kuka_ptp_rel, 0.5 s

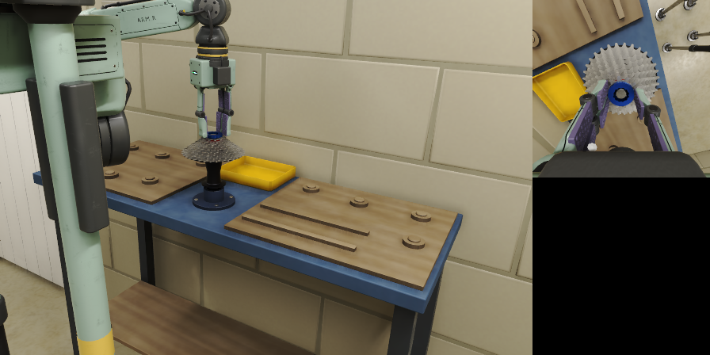R joints -69 105 65 126 -117 -101 49, 566 11 179, 0 0 -100, -93 38 0, 38. Torso joints 618. Base. Camera -208 -580 424, 81 47 -35, 51 -86 3

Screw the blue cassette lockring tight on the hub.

PTP_REL {A1 0.25, A2 -0.71, A3 -0.25, A4 -0.05, A5 0.35, A6 -0.65, A7 59.69}
GRIP(28.0)
